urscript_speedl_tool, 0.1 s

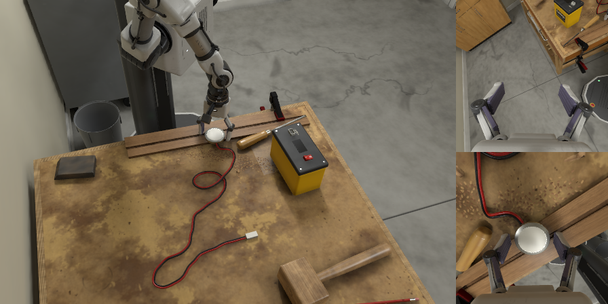R -22 1021 939, -6 98 -17, -96 -1 29, 79. L 406 684 1345, 18 69 -70, -93 34 10, 96. Camera 1924, 1 76 65, 100 -2 0

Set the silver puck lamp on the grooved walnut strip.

speedl(in_tool([0.000, 0.000, 0.000, 0.00, 0.00, 0.00]), a=5) # right
rq_move(42) # right
speedl(in_tool([0.000, 0.000, 0.000, 0.00, 0.00, 0.00]), a=5) # left
rq_move(0) # left
